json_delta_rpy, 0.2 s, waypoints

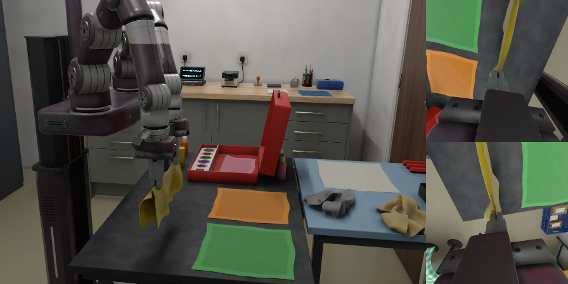R 318 -418 191, 0 1 -100, 100 -2 -1, 3. L 325 -237 193, 9 -16 -98, -100 1 -9, 3. Base. Camera 569 -1372 586, -11 95 -28, 99 12 1

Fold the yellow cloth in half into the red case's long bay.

{"right": {"position": {"x": 20.4, "y": 25.2, "z": 3.8}, "rotation": {"roll": 0.1, "pitch": -0.1, "yaw": 0.1}, "grip": 0.00}, "left": {"position": {"x": 20.1, "y": 25.7, "z": 3.5}, "rotation": {"roll": -0.1, "pitch": -0.8, "yaw": 0.0}, "grip": 0.00}, "base": {"forward": -0.1, "left": 0.1, "turn_left": 0.0}}
